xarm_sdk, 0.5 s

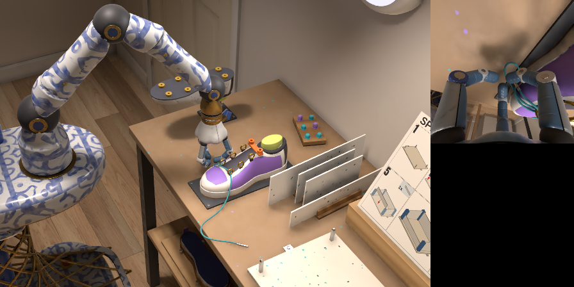R 497 -164 27, -3 -6 -100, 6 -100 6, 13, tips 0 -15 133, 12 8 132, -12 8 133. Base. Camera -128 -1460 1313, 34 69 -65, 90 -43 2
arm.set_servo_cartesian([497.2, -163.8, 26.9, 176.4, 2.1, 3.1])
arm.set_gripper_position(80)
arm.move_thumb(0.0, -14.6, 132.8)
arm.move_index(12.2, 8.2, 132.4)
arm.move_middle(-12.4, 8.0, 132.7)
base.move(0.0, 0.0, 0.0)

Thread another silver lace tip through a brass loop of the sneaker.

arm.set_servo_cartesian([497.5, -167.7, -1.8, 179.8, 4.0, 3.3])
arm.set_gripper_position(53)
arm.move_thumb(0.0, -10.7, 132.8)
arm.move_index(10.1, 6.3, 132.3)
arm.move_middle(-9.4, 5.2, 132.9)
